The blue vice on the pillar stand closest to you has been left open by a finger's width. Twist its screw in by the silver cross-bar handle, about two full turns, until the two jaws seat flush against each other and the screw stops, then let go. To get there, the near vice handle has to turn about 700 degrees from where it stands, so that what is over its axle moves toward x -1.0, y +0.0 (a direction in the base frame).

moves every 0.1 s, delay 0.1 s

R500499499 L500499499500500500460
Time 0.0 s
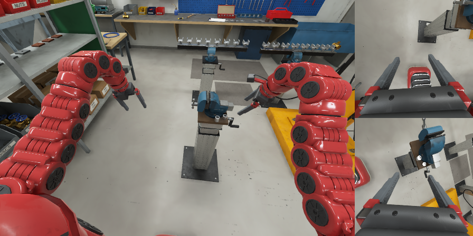C546 R579608376481589541553474581080e590569304 L452615382517597519598482501080e428561323

Re500500502 L508502505502499497460e503509503
Re500501502 L520506514505496491460e508525506
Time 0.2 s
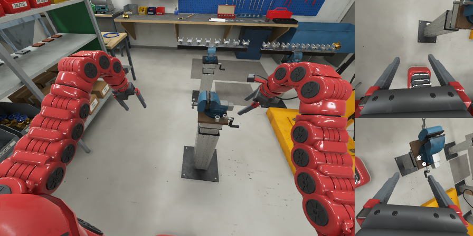C546 R579608376481589541553474581080e591569304 L452615382517597519598482501080e428561323

L534511526509493485460e515542508
L545516535512491480460e523554509
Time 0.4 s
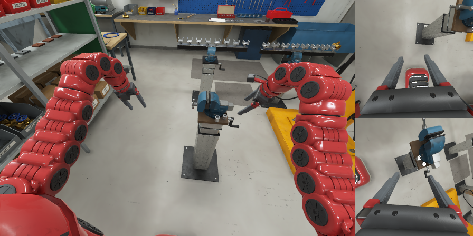C546 R579608376481589541553474581080e591569305 L456616384522595522597477503052e428563323

L551518541514490477460e530560507
L556518545515489475470e534560505
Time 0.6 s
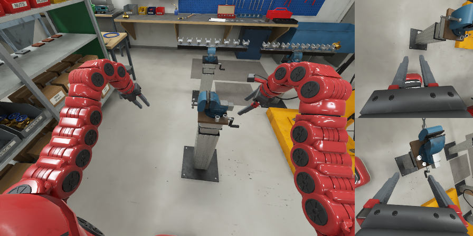C546 R579608376481589541553474581080e591569304 L463619390531590529594466506023e431571325

L558518548516488473500e540564504
L560518549517487472500e549570505
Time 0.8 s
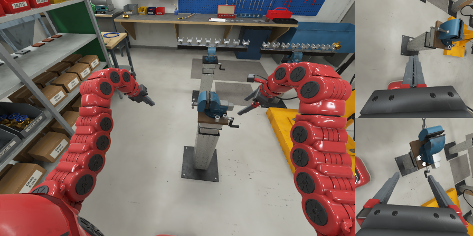C546 R579608376481589541553474581080e590569304 L473622398542583538587452508000e437581326

L560520550517486471500e549572504
L560523550517486471500
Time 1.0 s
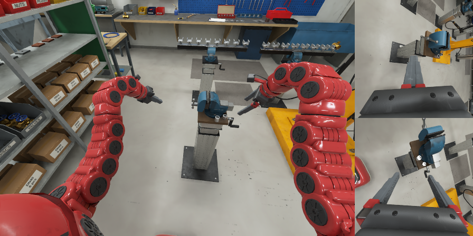C546 R579608376481589541553474581080e590569304 L483624406552571548578438509000e443591327

L560522550518486472500
L560518550519487471500
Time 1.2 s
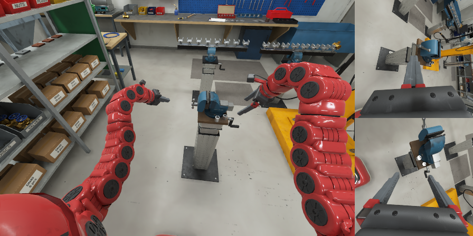C546 R578608376481589541553474581080e590569304 L492629414558558557566425508000e450602327

L554515546517487472500
R500499499 L538513536513488478500
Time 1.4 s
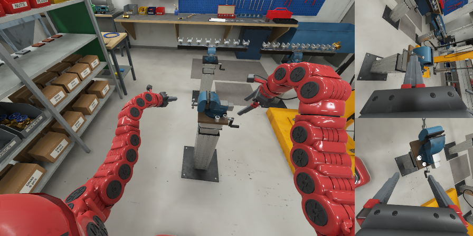C546 R579608376481589541553474581080e590569304 L504632422563542566553415503000e454609328

L521511526509489484500
R499499499 L513507519506491489500
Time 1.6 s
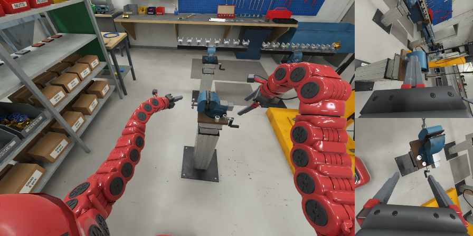C546 R579608376481589541553474581080e590569304 L510634427564532570544410501000e456614330

L509502512505494493500
L505499507
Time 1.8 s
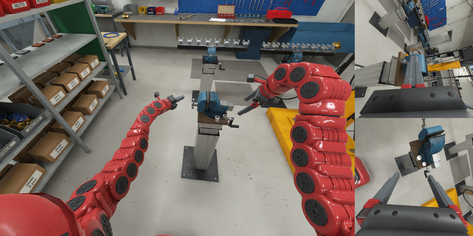C546 R578608376481589541553474581080e590569304 L512636431562524575536407500000e459618330

L502496503
L500497500501499499500
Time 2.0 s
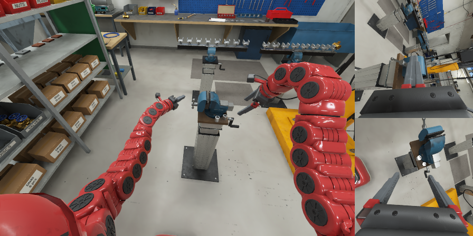C546 R579608376481589541553474581080e590569304 L513636432561522576535406499000e462621331

hold
R499499499
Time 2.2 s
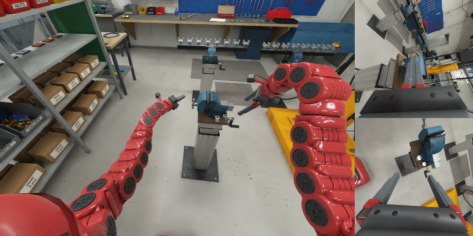C546 R579608376481589541553474581080e590569304 L513636433561521577535406499000e462622331

hold
L500498499e502503502
R499501499 Le502504502
